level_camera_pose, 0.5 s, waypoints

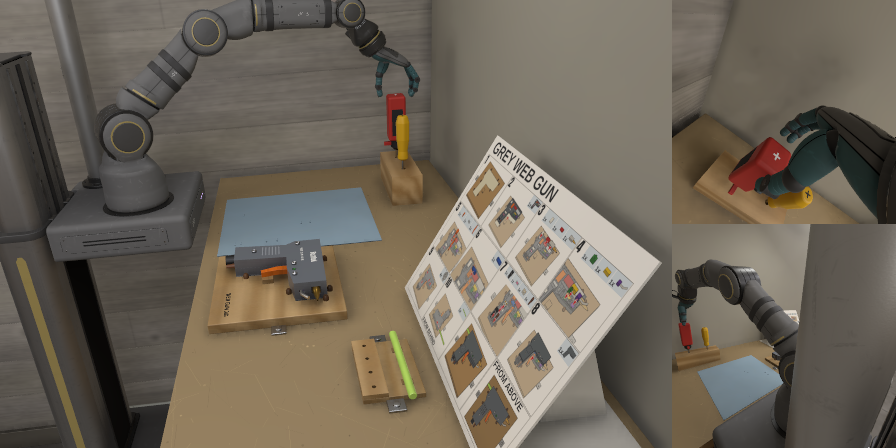R 123 304 1383, -1 99 11, 100 0 3, 60, tips 13 3 104, 17 76 106, 3 76 106. Base. Camera 535, -2 42 91, 100 6 0
R531576596499599511600500503060t500500500i500500500m500500500 B500500500

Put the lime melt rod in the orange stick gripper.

R531572596499599511600500503060t500500501
